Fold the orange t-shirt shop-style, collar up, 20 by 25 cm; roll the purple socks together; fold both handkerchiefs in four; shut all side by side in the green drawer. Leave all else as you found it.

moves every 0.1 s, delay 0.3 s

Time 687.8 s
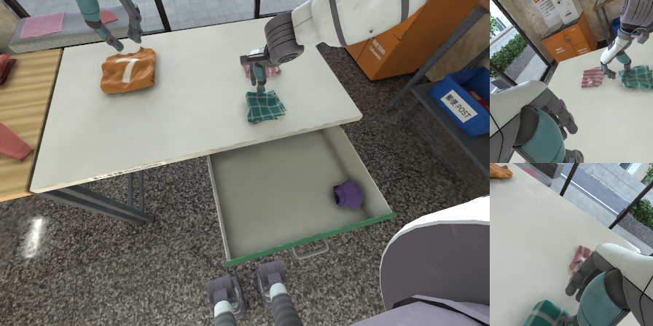C564 R509627390501600497478504597033t522530653i530584654m506583654e605504336 L420574374500600500436500423027t521466653i530418654m505418654e350561265 E485564

R500510499t500507499i500496500m500498500e499508502
R500508499t500500501i500500501m500501500e498506502
R500506499t500503500i500499500m500499500e500504501
Rt500497500i500502500m500501500e499504501
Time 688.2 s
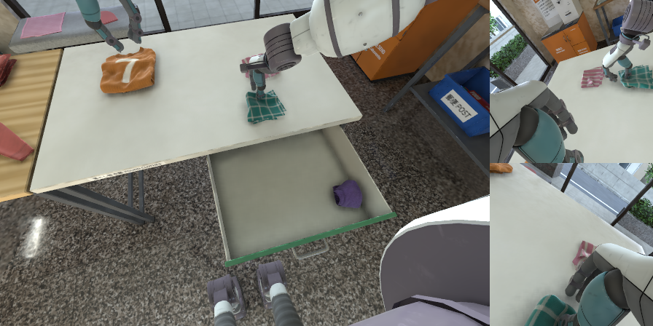C564 R509632389501600497478503598031t522532653i530583654m506583654e606511337 L420573374500600500436500423027t521466653i530418654m505418654e350560265 E485564

Rt500499500
Rt500498500
hold
hold
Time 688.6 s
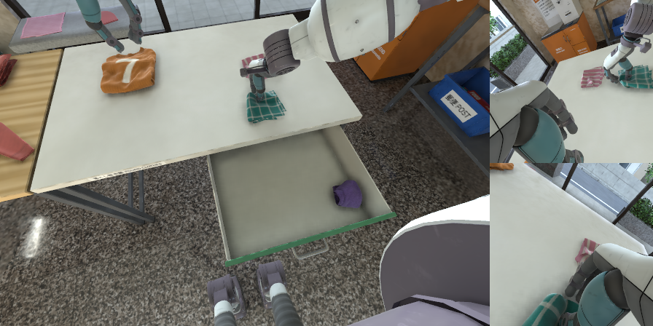C564 R509635389501600497478503598028t522534653i530582654m506583654e606513338 L420574374500600500436500423027t521466653i530418654m505418654e350561265 E485564

R500502500
R500503500
R500503500
R500502500
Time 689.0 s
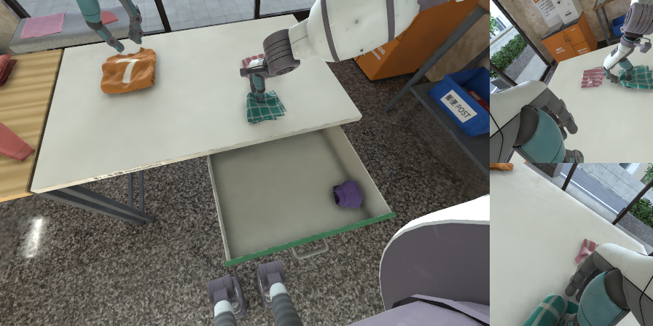C564 R509635389501600497478503598030t521533653i530583654m506583654e606513338 L420574374500600500436500423027t521466653i530418654m505418654e350561265 E485564

R500502500
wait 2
Rt500503500i500497500m500497500
Rt500505500i500496500m500496500
Ri500496500m500496500
Rt500504500i500496500m500496500
Rt500504500i500496500m500496500
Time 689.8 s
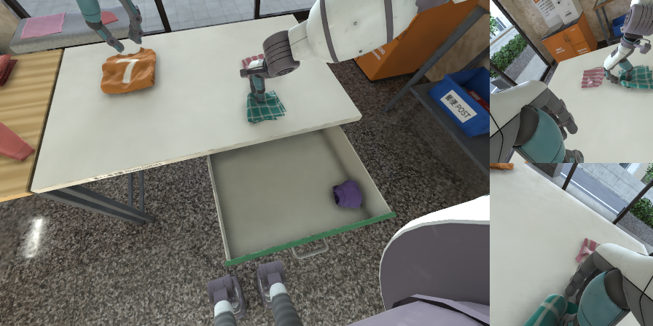C564 R509636389501600497478503598029t521533653i530582654m506583654e606514338 L420574374500600500436500423027t521466653i530418654m505418654e350561265 E485564

Rt500504500i500496500m500496500
Rt500504500i500496500m500496500
Rt500505500i500495500m500496500
Rt500505500i500495500m500496500
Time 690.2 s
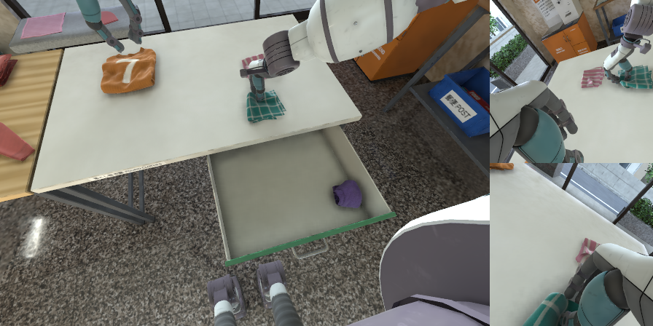C564 R509636389501600497478503598020t521537653i530577654m506577654e606514338 L420574374500600500436500423027t521466653i530418654m505418654e350561265 E485564

Rt500505500i500495500m500496500
Rt501506500i500495500m500496500
Rt501506500i500495500m500495500
Rt501502499i500494499m500495500
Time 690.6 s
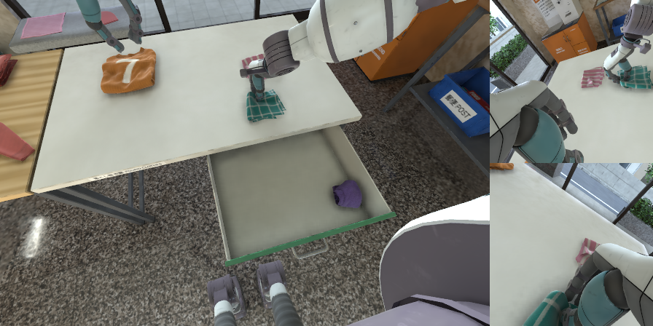C564 R509636389501600497478503598011t521541653i530572655m506572654e606514338 L420574374500600500436500423027t521466653i530418654m505418654e350561265 E485564

Ri500492499m500495500
Ri500497499m500495500
Rm500495500
Rt501508498i500496498m500498498
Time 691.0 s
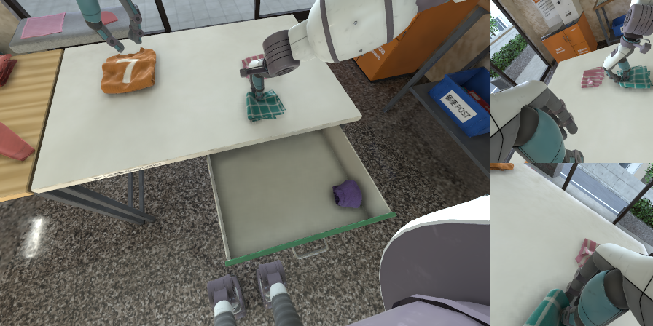C564 R509635390501600497478503598006t520542654i530569656m506567655e606514338 L420574374500600500436500423027t521466653i530418654m505418654e350561265 E485564

Rt502520494i499487495m501495496
Rt503530489i499480492m501493495
Rt504531487i498480491m501492496
Ri500479491m500492496
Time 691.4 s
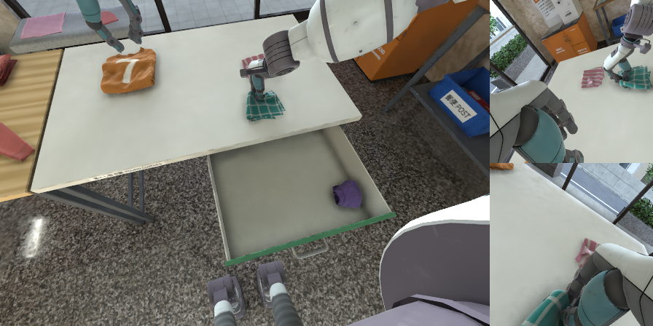C564 R509636389501600497478503598000t521543653i530564654m506563655e606514338 L420574374500600500436500423027t521466653i530418654m505418654e350561265 E485564

Rt506531487m500492496
hold
Ri497480490m501492496
Rt504531487
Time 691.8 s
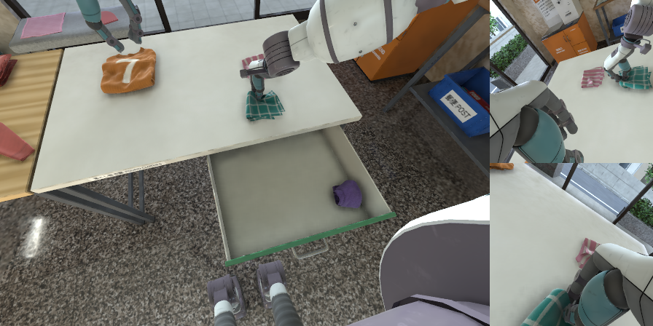C564 R509636389501600497478503598000t521547652i531562654m506562653e606514338 L420574374500600500436500423027t521466653i530418654m505418654e350561265 E485564

Ri497479490
hold
hold
R500498500m501491496
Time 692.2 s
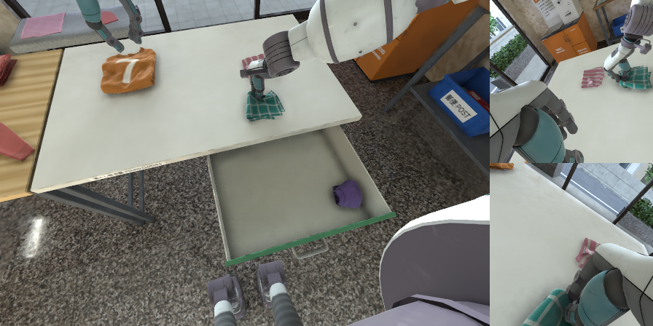C564 R509636389501600497478503598000t520547652i529562654m506561653e606514338 L420574374500600500436500423027t521466653i530418654m505418654e350561265 E485564

R500495499
R501491498
R501489498
R500487499
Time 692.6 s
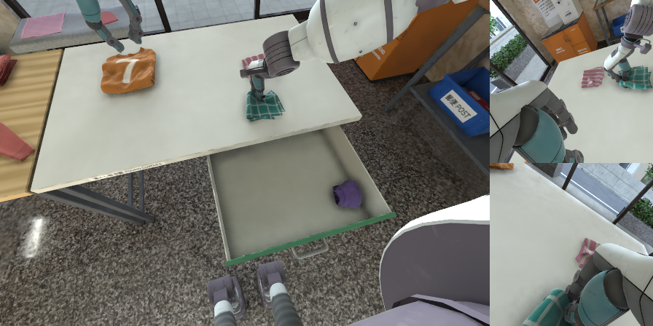C564 R509636389501600497478503598000t520547652i531562655m506561653e606514338 L420574374500600500436500423027t521466653i530418654m505418654e350561265 E485564

R500487499i497478490
R500488498499501500500
R501488498
R501487498500500500500t505532486m500491495
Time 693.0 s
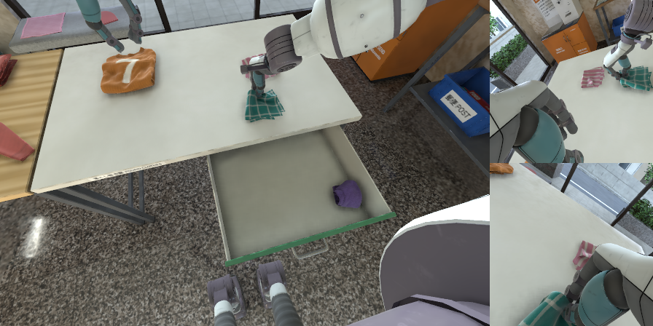C564 R509631389501600497478503598000t520547653i531562654m506561653e607511337 L420574374500600500436500423027t521466653i530418654m505418654e350561265 E485564

R501488498
R500490499
R500493499
Rt505533486
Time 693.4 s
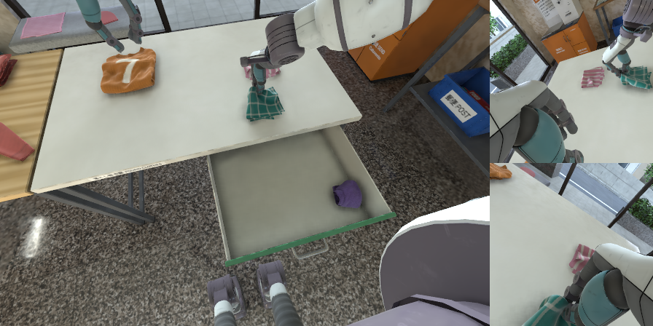C564 R510626388501600496479504598000t520547653i531561655m506561653e609508335 L420574374500600500436500423027t521466653i530418654m505418654e350561265 E485564

Ri497478489
hold
hold
Rm502491496
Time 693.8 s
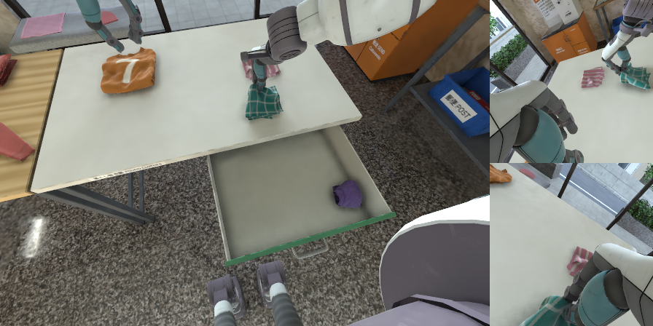C564 R510623387501600497479504598000t520547653i531561655m505560653e610506334 L420574374500600500436500423027t521466653i530418654m505418654e350561265 E485564

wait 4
R500497499
R500494498
R501491497
R501489496
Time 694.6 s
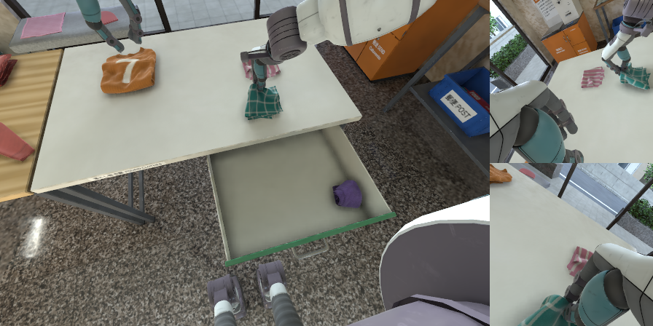C564 R510623387501600496479504598000t520547653i530562655m505560653e609506334 L420574374500600500436500423027t521466653i530418654m505418654e350561265 E485564

R501488496
R501489495
R501489495
R501489496
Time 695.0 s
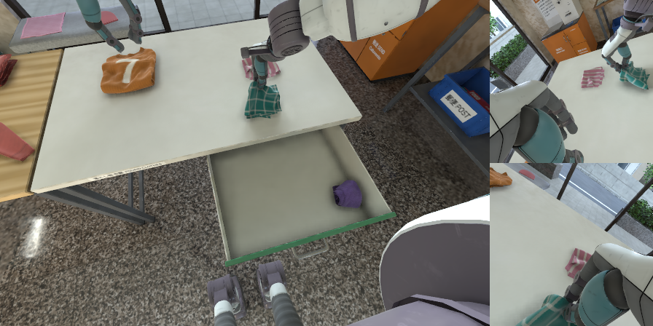C564 R510619386501600497479503598000t520547653i530562655m505560653e611504333 L420574374500600500436500423027t521466653i530418654m505418654e350561265 E485564

R501491497
R501494498
R501497499
hold
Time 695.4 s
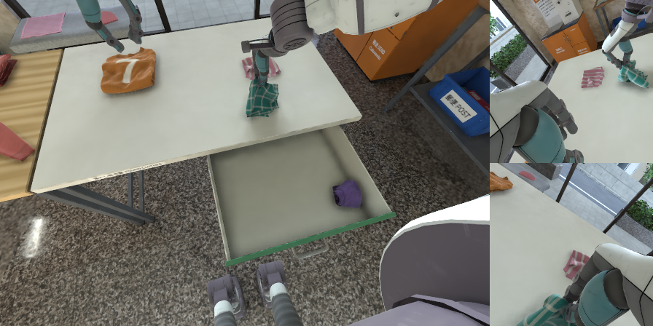C564 R510614384501600497479503598000t520547653i530562655m505560653e612501331 L420574374500600500436500423027t521466653i530418654m505418654e350561265 E485564

hold
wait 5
L507506505500504500500
L514512511500507499500
L521519517501510498500
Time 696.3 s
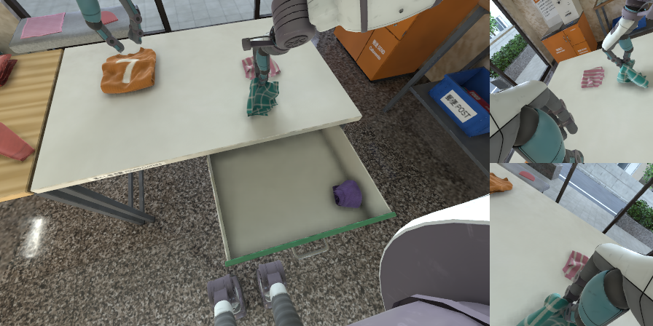C564 R511613384501600496479504598000t520547653i530562655m505560653e613500330 L420574374500600500436500423027t521466653i530418654m505418654e350561265 E485564

L525522521501513498500
R500500500 L528525522501514498500
L529525523501515498500
L530526523501515498500
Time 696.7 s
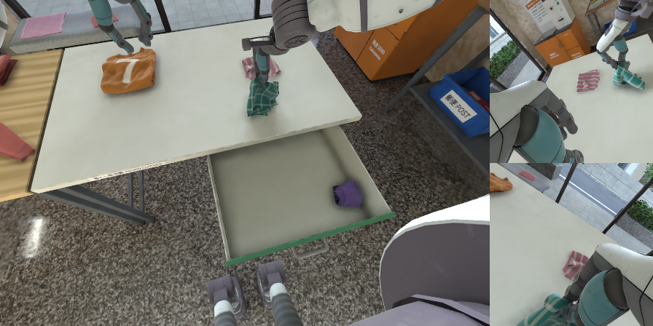C564 R511613384501600497479504598000t520547653i530562655m505560653e613500331 L425578378501600501429502430027t521466653i530418654m505418654e354564269 E485564

L530526523502515498500
L530526523502515497500
L529525523501515497500e531508526
L529525523501514498500e533505528
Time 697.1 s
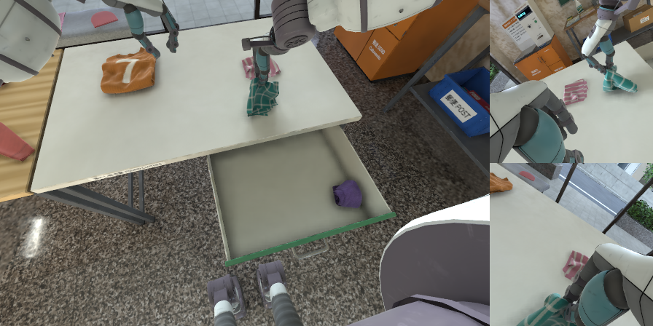C564 R511613384501600497479504598000t520547653i530562655m505560653e613500330 L438589388505600501415504447027t521466653i530418654m505418654e365570281 E485564

L529525523502514498500e535505527
L530526523502515498500
L529525523502515498500
L527523521501513498500
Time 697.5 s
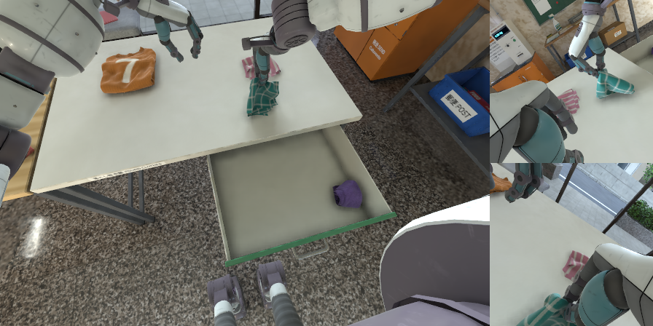C564 R511612383501600496479504598000t520547653i530562655m505560653e613500330 L450600398509600501406509467027t521466653i530418654m505418654e379574292 E485564

L524520519501512499500
L519516515501510499500
L515512511501507500500
L507506506501503500500
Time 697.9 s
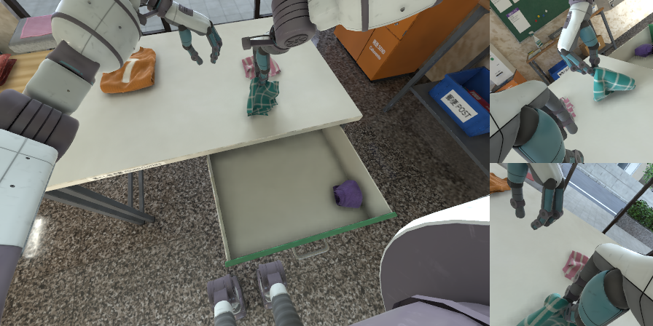C564 R511612383501600497479504598000t520547653i530562655m505560653e613500330 L463611408513599500402513488027t521466653i530418654m505418654e397575304 E485564

L502501502
hold
hold
hold
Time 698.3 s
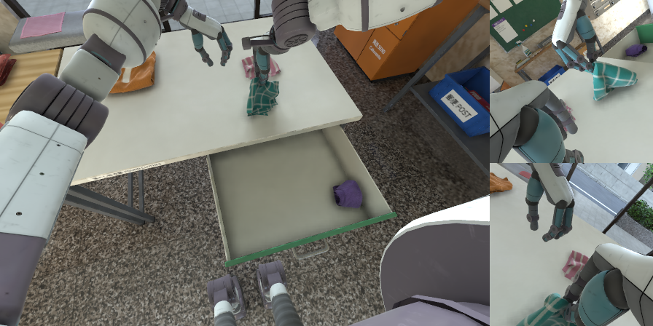C564 R511612383501600496479504598000t520547653i530562655m505560653e613500330 L469616413514599499401514500027t521466653i530418654m505418654e409573310 E485564

R498502500
R496503501
R493505501
R492506501
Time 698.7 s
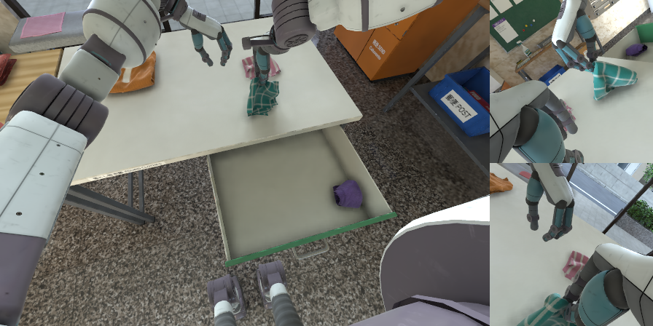C564 R511612383501600497479504598000t520547653i530562655m505560653e613500330 L469616413514599500401514500027t521466653i530418654m505418654e409573310 E485564

R492507500
R492506501
R491507501
R491507501
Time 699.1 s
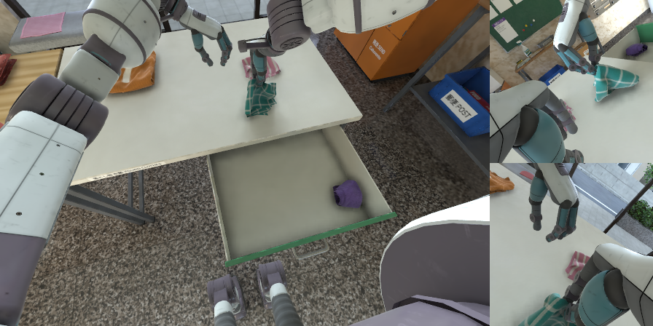C564 R508614384501600496479504598000t520547653i530562655m505560653e611501332 L469616413514599500401514500027t521466653i530418654m505418654e409573310 E485564

R492508501
R492508502
R493509502
R493509502
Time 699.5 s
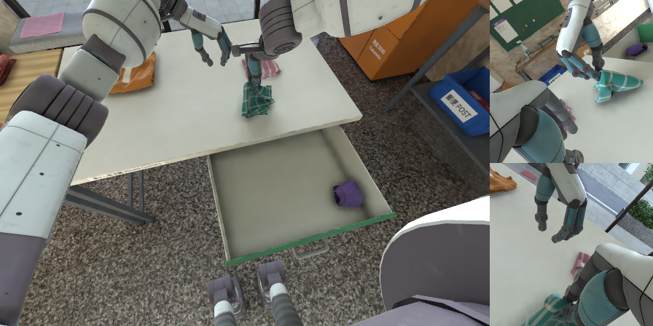C564 R505617384501600496479504598000t520547653i530562655m505560653e606502335 L469616413514599500401514499027t521466653i530418654m505418654e409573310 E485564

R493508502e495509505
R493508502e497514505
R494508502e500515504
R495507502e501513503
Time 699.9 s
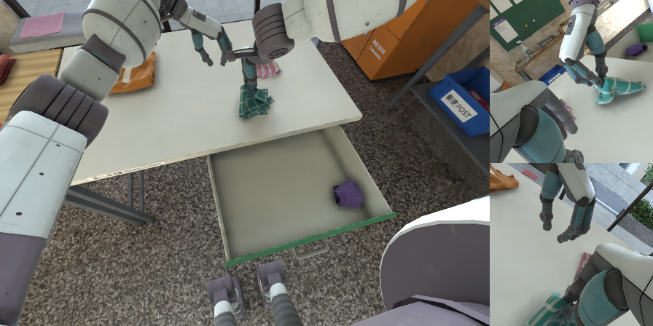C564 R501621385501600496479504598000t520547653i530562655m505560653e603504337 L469616413514599500401514499027t521466653i530418654m505418654e409573310 E485564

R496506501e501510502
R497505501 Le499498500
hold
hold
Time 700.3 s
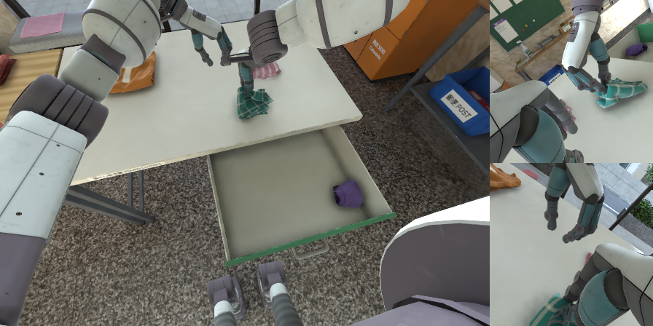C564 R499624386501600496479504598000t520547653i530562655m505560653e602510339 L469616413514599500401514499027t521466653i530418654m505418654e409573310 E485564

hold
hold
hold
hold
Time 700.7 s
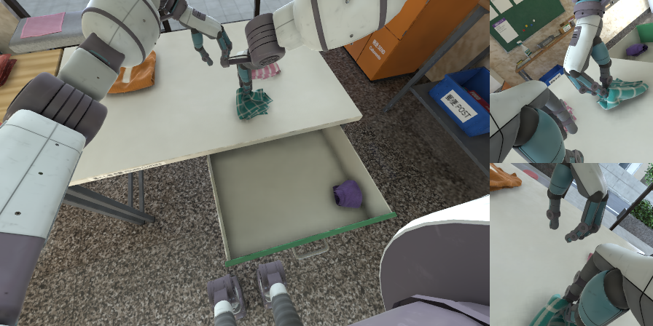C564 R498626386501600496479504598000t520547653i530562655m505560653e601511340 L469616413514599500401514499027t521466653i530418654m505418654e409573310 E485564

R498501501
R496503502
R494505504
R493506505
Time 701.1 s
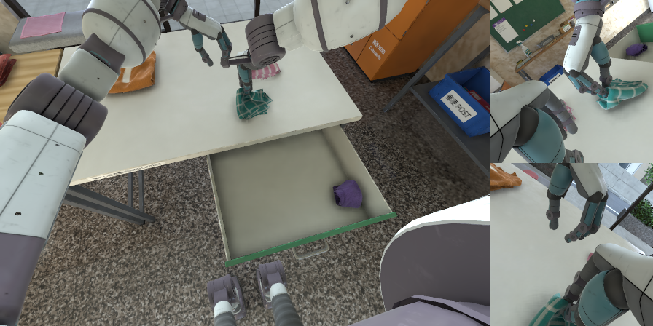C564 R498626386501600497479504598000t520547653i530562655m505560653e601511340 L469616413514599500401514499027t521466653i530418654m505418654e409573310 E485564

R492506505
R492506504499500500500
R492506505498500500500
R492505506496500499500
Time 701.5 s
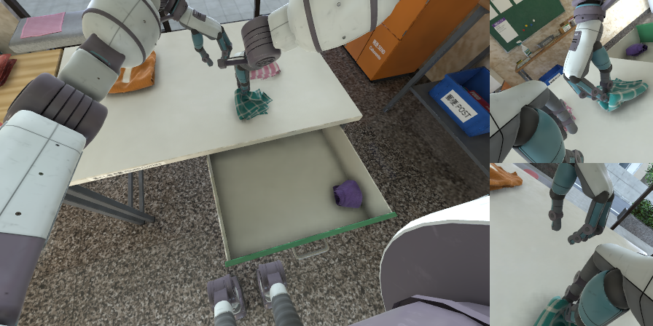C564 R495628388501600496479504598000t520547653i530562655m505560653e598512341 L469616413514599500401514499027t521466653i530418654m505418654e409573310 E485564

R492505507495500499500e489505505
R492504507495500499500e494509504
R494504505496500499500e497512503
R496502503497500499500e499510502
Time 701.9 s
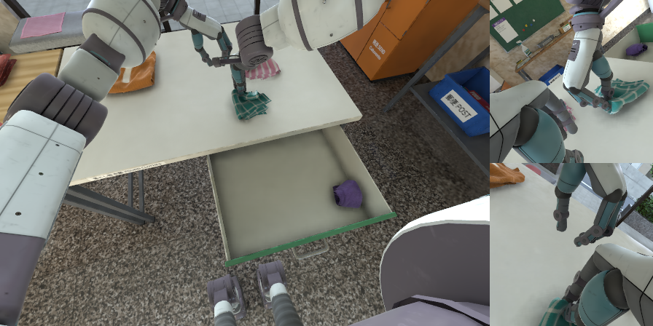C564 R492630390502600492479508597000t520547653i530562655m505560654e593512343 L469616413514599500401514500027t521466653i530418654m505418654e409573310 E485564

R498501502
hold
hold
hold
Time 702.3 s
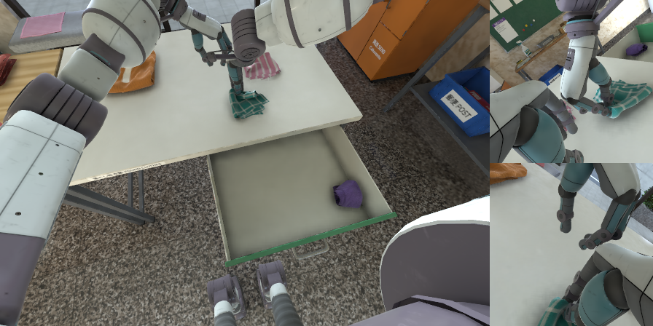C564 R489631391503599486479514597000t520547653i530562655m505560654e591516345 L469616413514599500401514499027t521466653i530418654m505418654e409573310 E485564

Rt505528488i498481491m502494496
Rt503512495i499496497m501506499
Rt502493500i499514500m501518501
Rt501485501i498520500m500515500
Rt502481502i499521500m500518501
Rt500488501i500512500m500510501
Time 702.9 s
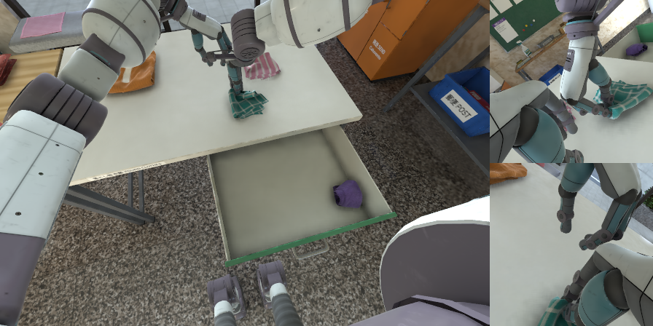C564 R489631391503599486479514597000t521548652i532562655m506562653e591517345 L469616413514599500401514499027t521466653i530418654m505418654e409573310 E485564

Rt500496500i500504500m500506501
Ri500499500m500501500
Rt500501500
hold
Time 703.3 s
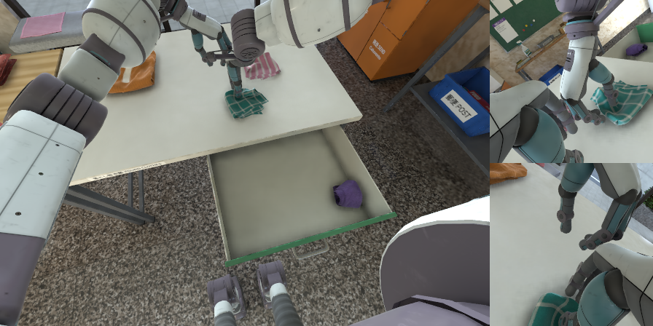C564 R489631391503599486479514597031t522532653i530584654m506583654e591517345 L469616413514599500401514499027t521466653i530418654m505418654e409573310 E485564

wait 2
R500497502
R501491505
R504484506501498501500
R511480504502493501500
R517479500503489501500
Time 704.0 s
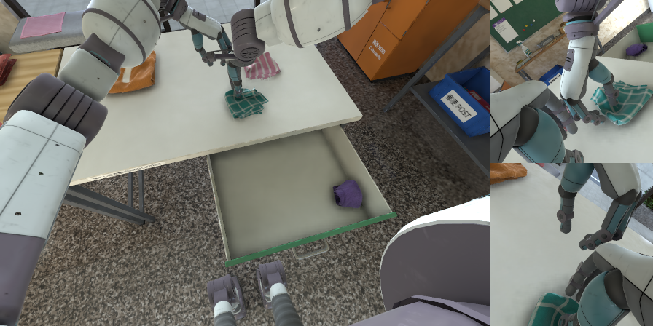C564 R489631392503599486479514597030t522533653i530583654m506584654e591517345 L469616413514599500401514499027t521466653i530418654m505418654e409573310 E485564

R521481496504486502500
R523483493505485503500
R524484492505485503500
R524485491504485502500
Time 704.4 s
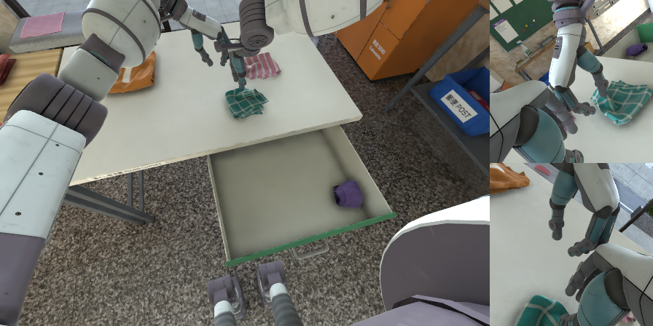C564 R493623393503599489470511595030t522533653i530583654m506584654e598512341 L469616413514599500401514499027t521466653i530418654m505418654e409573310 E485564

R524487490504484502500
R524489489503484503500e535499476
R525493488502484503500e535501475
R525495487502484503500
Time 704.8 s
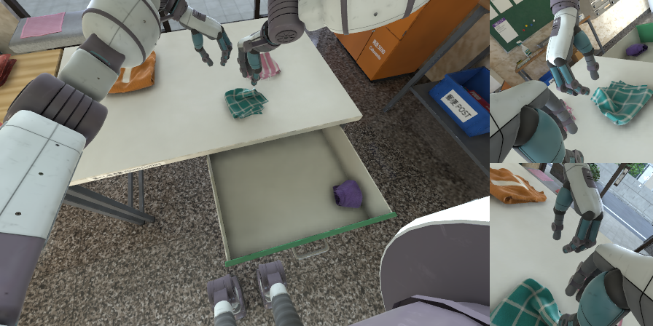C564 R503616390501600497449503586030t522533653i530583654m506584654e614510333 L469616413514599500401514499027t521466653i530418654m505418654e409573310 E485564

R525496487502484503500
R525496486501484503500
R525496486501484503500
R525497487501485503500e525506476
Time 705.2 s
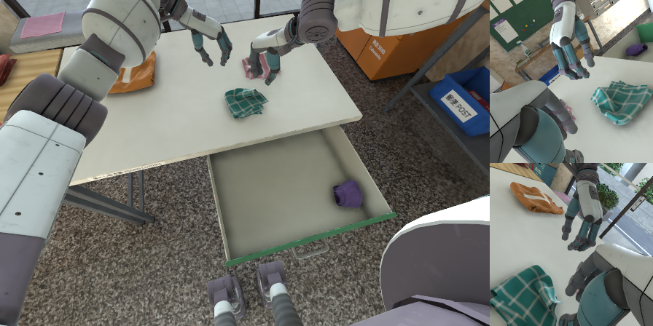C564 R514613386497600502430496571030t522533653i530583654m506584654e628510322 L469616413514599500401514499027t521466653i530418654m505418654e409573310 E485564

R524498488501485503500e527521476
R525498488501485503500
R525497487501484503500
R524497486500484502500
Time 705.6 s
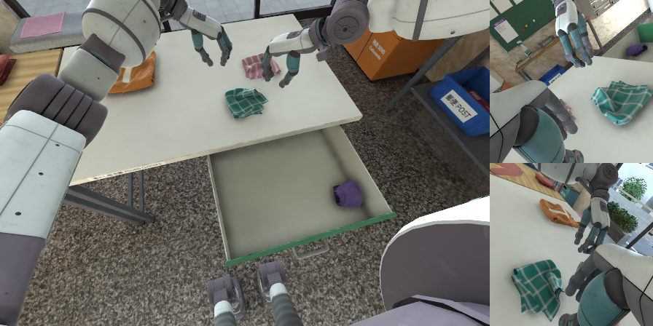C564 R524611380492600504415491553030t522533653i530583654m506584654e639509312 L469616413514599500401514499027t521466653i530418654m505418654e409573310 E485564

R522497487500486502500
R519498490500488502500
R515499492500490502500
R510499495500493502500
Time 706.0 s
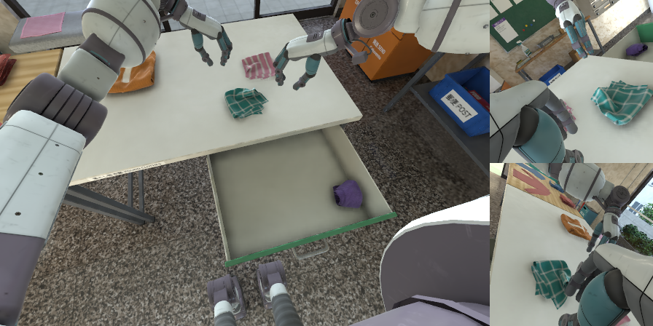C564 R534609374487599504406486531030t522533653i530583654m506584654e650521301 L469616413514599500401514499027t521466653i530418654m505418654e409573310 E485564

hold
hold
hold
hold
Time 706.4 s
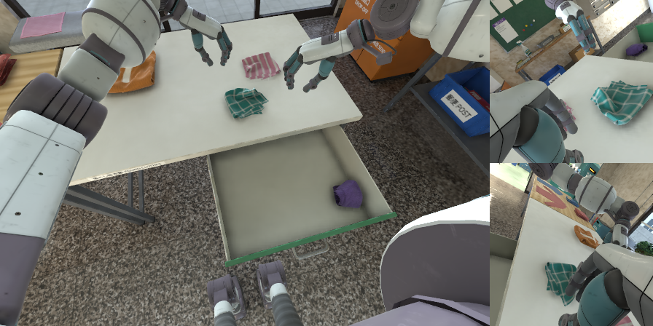C564 R540608370483598503403482517030t522533653i530583654m506584654e655526295 L469616413514599500401514499027t521466653i530418654m505418654e409573310 E485564

R496501501501498501500 L505500498500499503500
R491503503502496503500 L510499495500498506500
R486505504503494504500 L515498493500497508500
R484506505504493505500 L517498492499495509500
